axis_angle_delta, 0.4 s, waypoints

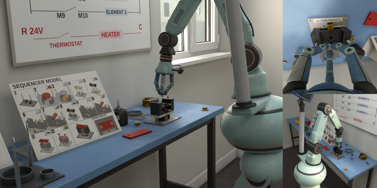R 348 101 138, 9 11 -99, 53 84 14, 7, tips 0 -12 147, 10 6 147, -11 5 147. Base. Camera -562 1434 445, 60 -77 -19, -79 -61 -4

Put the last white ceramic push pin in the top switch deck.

position: -0.6 1.1 -2.4; rotation: 0.27 0.20 0.94 2.1; gripper: 0.0; thumb: 0.0 0.7 -0.3; index: -0.8 -0.4 -0.4; middle: 0.7 -0.5 -0.4
base: 0.0 0.0 0.0
